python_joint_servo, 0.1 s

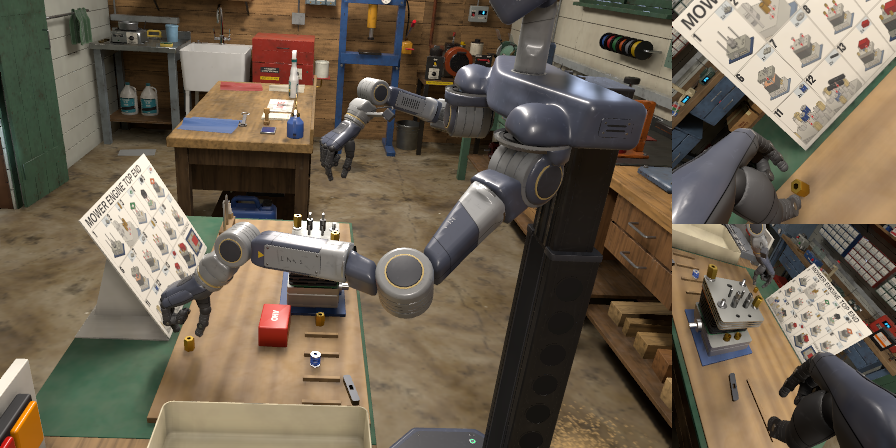R joints 90 77 -77 120 89 -70 -6, 391 -272 225, 0 0 -100, 83 56 0, 15, tips 15 26 125, 16 68 126, 6 44 74, -10 40 66, -22 39 60. L joints 30 62 -68 53 51 -52 7, 688 210 62, 0 0 -100, -98 22 0, 19, tips 15 -23 124, 15 -70 125, 6 -44 74, -10 -40 66, -22 -39 59. Torso joints 642. Base. Camera 456 1158 722, -4 -91 -41, -100 2 6
right.servo_j([1.572, 1.346, -1.346, 2.103, 1.556, -1.229, -0.109])
right.gripper.move(0.015)
right.move_thumb(0.015, 0.026, 0.125)
right.move_index(0.016, 0.068, 0.126)
right.move_middle(0.006, 0.044, 0.074)
right.move_ring(-0.010, 0.040, 0.066)
right.move_little(-0.022, 0.039, 0.060)
left.servo_j([0.522, 1.079, -1.184, 0.925, 0.882, -0.908, 0.117])
left.gripper.move(0.019)
left.move_thumb(0.015, -0.023, 0.124)
left.move_index(0.015, -0.070, 0.125)
left.move_middle(0.006, -0.044, 0.074)
left.move_ring(-0.010, -0.040, 0.066)
left.move_little(-0.022, -0.039, 0.059)
torso.move(0.642)
base.move(0.000, 0.000, 0.000)

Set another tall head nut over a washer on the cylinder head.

right.move_index(0.015, 0.068, 0.126)
right.move_little(-0.021, 0.039, 0.060)
left.servo_j([0.512, 1.055, -1.192, 0.917, 0.820, -0.888, 0.199])
left.move_thumb(0.015, -0.024, 0.124)
left.move_ring(-0.010, -0.040, 0.065)
left.move_little(-0.022, -0.040, 0.059)
